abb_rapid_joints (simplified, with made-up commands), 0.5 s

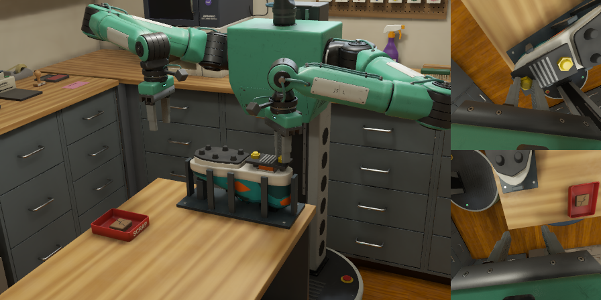R joints 116 40 -106 109 -71 85 -29, 533 -163 1073, 1 1 -100, 100 9 1, 58. L joints 85 46 -75 117 92 -102 -148, 506 193 1022, 1 0 -100, -61 -79 0, 21. Torso joints 613. Base. Camera 1653 691 1547, -80 -47 -37, -49 87 -4
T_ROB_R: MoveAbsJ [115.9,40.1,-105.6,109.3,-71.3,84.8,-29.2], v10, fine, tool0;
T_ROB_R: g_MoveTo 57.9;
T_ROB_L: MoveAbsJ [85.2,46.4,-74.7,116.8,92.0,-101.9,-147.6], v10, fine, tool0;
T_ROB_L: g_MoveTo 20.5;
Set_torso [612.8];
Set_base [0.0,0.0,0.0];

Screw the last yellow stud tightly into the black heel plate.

T_ROB_L: MoveAbsJ [85.1,46.2,-74.6,116.6,91.9,-101.9,-150.2], v10, fine, tool0;
T_ROB_L: g_MoveTo 31.6;
Set_base [-0.1,0.0,0.0];
